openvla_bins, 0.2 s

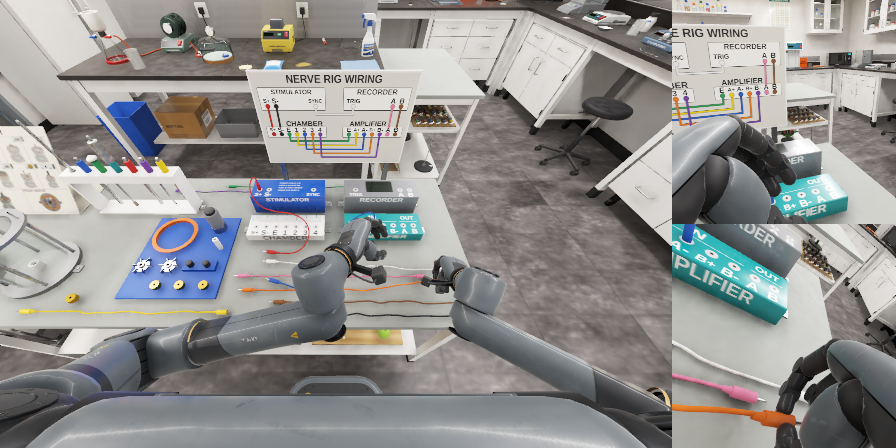R 288 165 663, -3 63 78, 33 -73 60, 0, tips 16 34 107, 25 55 108, 6 45 64, -14 43 57. L 104 45 537, 63 28 73, 2 93 -38, 28, tips 17 -25 123, 26 -69 124, 6 -69 124, -13 -40 67. Base. Head 0 52. Camera 662, 0 -62 -79

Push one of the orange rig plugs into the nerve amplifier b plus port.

115 111 118 118 110 141 1 128 128 128 128 128 128 128 128 127 128 128 128 128 128 128 128 128 128 73 128 128 128 128 128 128 128 128 128 128 128 128 128 128 128 128 128
